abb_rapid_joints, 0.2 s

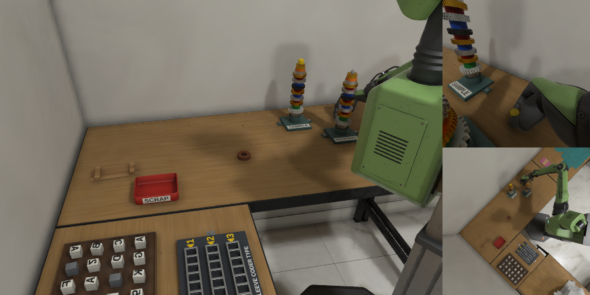R joints -44 98 90 12 129, 459 -464 18, 13 46 -88, 96 -27 0, 6, tips 15 32 124, 15 63 125, 6 44 66, -10 41 58. Torso joints 581. Base. Camera -159 684 704, 63 -53 -56, -66 -75 -2
MoveAbsJ [-44.3,98.2,89.5,12.3,128.5], vmax, fine, tool0;
g_MoveTo 6.3;
Set_thumb [15.4,32.2,124.1];
Set_index [15.2,63.4,125.2];
Set_middle [6.3,43.7,65.5];
Set_ring [-9.9,41.3,57.6];
Set_torso [581.1];
Set_base [0.0,0.0,0.0];

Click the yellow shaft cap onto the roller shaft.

g_MoveTo 0.0;
Set_thumb [15.7,39.5,122.2];
Set_index [16.0,56.2,123.3];
Set_middle [6.3,44.7,63.5];
Set_ring [-9.8,41.5,57.2];
Set_torso [604.4];
Set_base [-0.3,0.0,0.0];
